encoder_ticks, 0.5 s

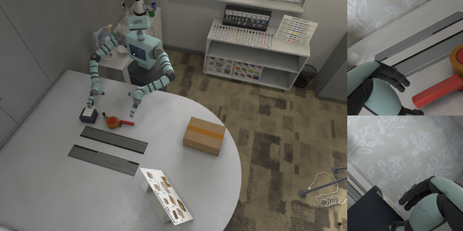R joints 70 35 -90 63 -40 -35 151, 698 -85 1128, 71 30 -64, 59 25 77, 30, tips 13 18 105, 18 60 105, 3 61 105. L joints 75 72 -78 92 79 -59 96, 590 310 1180, 13 -28 -95, -90 -43 0, 43, tips 12 -12 104, 18 -67 105, 4 -67 105. Torso joints 434. Base. Camera 1342 1227 2758, -48 -32 -82, -53 85 -2
2849,2443,1028,2762,1595,1653,3765,30,13,18,105,18,60,105,3,61,105,2901,2862,1164,3093,2952,1373,3145,43,12,-12,104,18,-67,105,4,-67,105,434,0,0,2048

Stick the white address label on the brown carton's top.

2849,2443,1028,2762,1595,1652,3765,15,13,26,105,18,52,105,3,52,105,2901,2861,1164,3093,2952,1373,3145,43,12,-11,104,18,-67,105,4,-67,106,434,0,0,2048
